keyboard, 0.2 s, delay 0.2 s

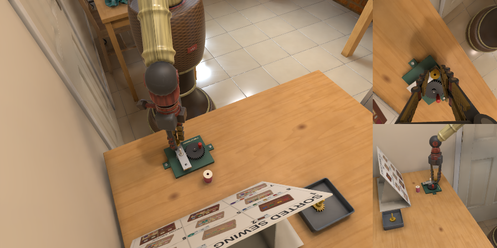R -93 655 430, 0 100 1, 22 -1 97, 30. Camera 714, -7 79 60, 100 9 0

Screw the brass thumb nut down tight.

> r1 q24 x10
